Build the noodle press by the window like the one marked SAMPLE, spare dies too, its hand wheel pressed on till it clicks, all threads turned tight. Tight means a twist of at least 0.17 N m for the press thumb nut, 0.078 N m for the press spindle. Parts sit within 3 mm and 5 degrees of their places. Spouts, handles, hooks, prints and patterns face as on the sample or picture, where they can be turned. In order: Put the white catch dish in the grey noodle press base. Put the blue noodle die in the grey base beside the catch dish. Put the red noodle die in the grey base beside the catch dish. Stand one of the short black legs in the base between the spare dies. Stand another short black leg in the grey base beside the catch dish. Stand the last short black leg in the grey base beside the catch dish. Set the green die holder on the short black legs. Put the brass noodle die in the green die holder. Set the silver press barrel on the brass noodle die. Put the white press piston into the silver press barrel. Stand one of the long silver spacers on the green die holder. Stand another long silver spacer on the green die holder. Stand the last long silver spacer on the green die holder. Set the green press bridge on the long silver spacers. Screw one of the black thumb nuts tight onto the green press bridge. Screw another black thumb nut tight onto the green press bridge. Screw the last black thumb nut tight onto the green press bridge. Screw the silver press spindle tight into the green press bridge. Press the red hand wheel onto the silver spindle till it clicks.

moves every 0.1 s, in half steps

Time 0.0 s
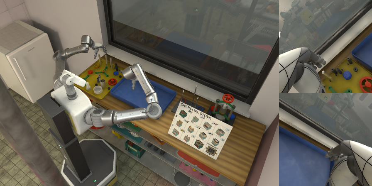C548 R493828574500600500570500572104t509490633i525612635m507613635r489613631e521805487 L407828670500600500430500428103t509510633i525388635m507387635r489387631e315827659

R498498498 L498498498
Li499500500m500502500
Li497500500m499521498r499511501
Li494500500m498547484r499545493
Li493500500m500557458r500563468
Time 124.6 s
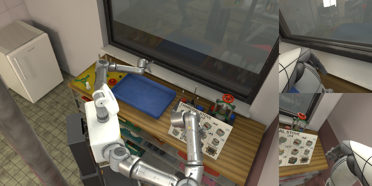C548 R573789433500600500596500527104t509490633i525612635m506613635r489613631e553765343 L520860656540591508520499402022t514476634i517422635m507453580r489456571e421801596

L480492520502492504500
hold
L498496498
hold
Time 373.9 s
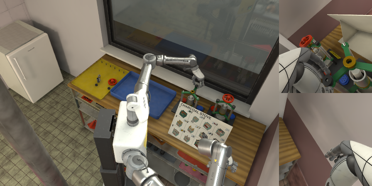C548 R604789384500600500600500492104t509490633i525612635m506613635r489613631e554766307 L616843586499600501422498562028t515471634i526427635m507427635r489457568e513781591

L498498496500406496500t500498500i500502500m500503500r500500503
L497498494498426496500t501496500i500504500
L497498494498460496500i500504500m500504500e511430477
L496498498500506498500t500499500i500499500m500499500
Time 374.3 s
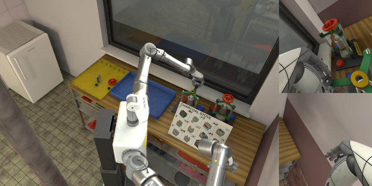C548 R604789384500600500600500492104t509490633i525612635m506613635r489613631e554766307 L616843585499600500401499515024t515470634i526430635m507430635r489457571e512755586

L498498502500548498500t500494498i500501499m500501499r500500499e487590529
L496498502500580500500t501489497i499503499m500504498r500500497
L496496498500600500500t501486496i499505498m500505498r500500497
L496498496500608500500t501489497i499506499r500500497
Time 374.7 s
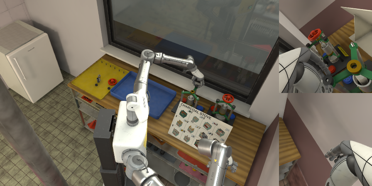C548 R604789384500600500600500492104t509490633i525612635m506613635r489613631e554766307 L616843586500600501420500560021t516467633i525429635m507430634r489457569e512779591

L499498494500610500500t500490497i499508498m499505498r500500497
L499496492500612502500t500490498r500500497
L497496492500604502500t500494499i500504499m500503499r500500499
L497496494500582502500t500498500i500499500m501500500r500500502
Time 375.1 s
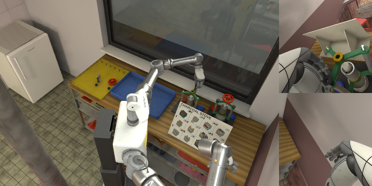C548 R604789384500600500600500492104t509490633i525612635m506613635r489613631e554765307 L617843585501600500484501599021t515469634i525431635m506432634r489457566e533797586

L496496496502548502500t500499499m501498500
L494496495502500502500t500499499i500498500m500498500
L494496495500456502500t500499499i500498500m500498500
L494496499500420500500t500499499i500498500m500498500e418474533
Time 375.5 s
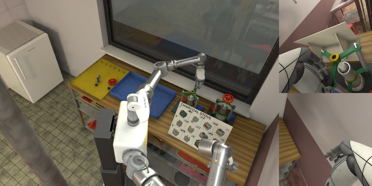C548 R604789384500600500600500492104t509490633i525612635m506613635r489613631e554765307 L617843585500600500489500599026t515471634i525428635m507429634r489457568e535797585

L494498501500400500500i500499500
L494496499500392500500t500498499
L496494498500392498500t500499500
L496494498500394496500
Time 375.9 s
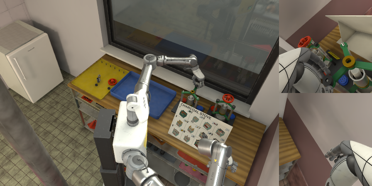C548 R604789384500600500600500492104t509490633i525612635m506613635r489613631e554766307 L616843585499600501424498565026t515470633i525427635m507428634r489457568e514783591

L498496496500404496500t500502502i500501501m500500502r500500504e474340479
L496498496498422496500t500499501i500503500m500502501
L496496496498452496500t500498501i500504500m500503501
L496500498500498498500t500497500i500501500m500501500
